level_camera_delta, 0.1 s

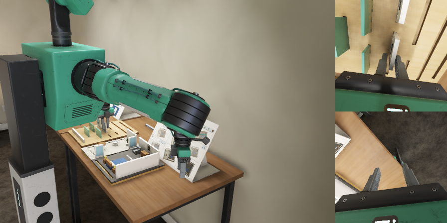R 76 603 988, 0 100 0, 10 0 -99, 52. L -375 698 1651, 0 100 0, 81 -1 59, 19. Base. Camera 757, 1 33 94, 100 -3 0

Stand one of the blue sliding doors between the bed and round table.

R500500500 L500500500500500500482 B500500500
